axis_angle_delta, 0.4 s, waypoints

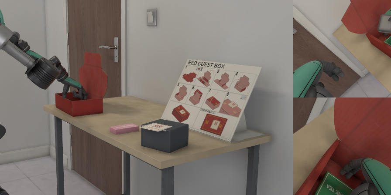R 526 43 780, 0 0 -100, 100 -7 0, 80, tips 15 -1 125, 24 94 126, 7 95 126, -10 39 65, -21 39 59. L 442 274 894, 1 -1 -100, -98 18 -1, 79, tips 15 0 124, 24 -94 125, 7 -94 125, -10 -40 66, -21 -39 59. Base. Camera -263 -1647 1146, 58 80 -18, 81 -59 1

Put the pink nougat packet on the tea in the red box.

right position: -1.0 -0.3 7.6; rotation: -0.54 0.22 0.82 0.6; gripper: 8.0; thumb: 0.0 -0.1 0.0; index: 0.0 0.0 0.0; middle: 0.0 0.0 0.0; ring: 0.0 0.1 0.1; little: 0.1 0.0 0.0
left position: 0.0 0.0 0.0; gripper: 7.9; thumb: 0.0 0.0 0.0; index: 0.0 0.0 0.0; middle: 0.0 0.0 0.0; ring: 0.0 0.0 -0.1; little: 0.0 0.0 0.0
base: 0.0 0.0 0.0
